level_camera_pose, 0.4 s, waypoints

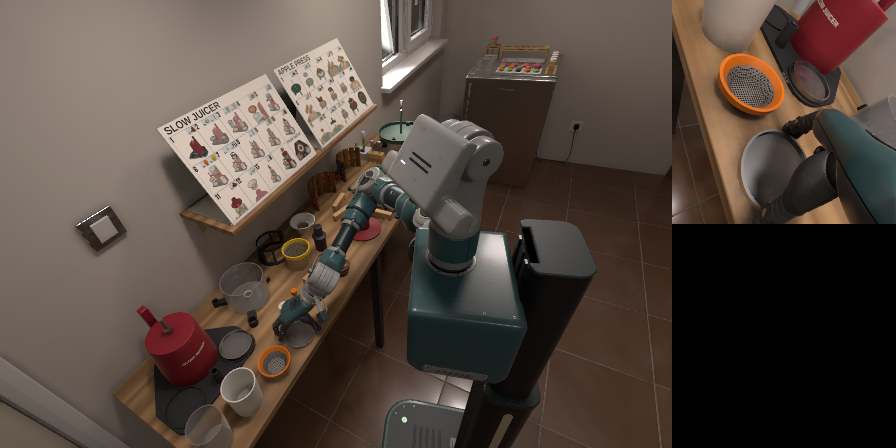R -216 886 583, 0 100 1, -99 0 -17, 96, tips 15 -12 123, 24 105 125, 6 106 125, -10 41 66, -21 39 59. Base. Camera 1661, -7 63 77, 99 12 0
R446721396500600501401500483096t500500500i500500500m500500500r500500500l500500500 B500500500

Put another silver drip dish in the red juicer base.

R446721396499600502401500483093t500503501m500491500l499500499
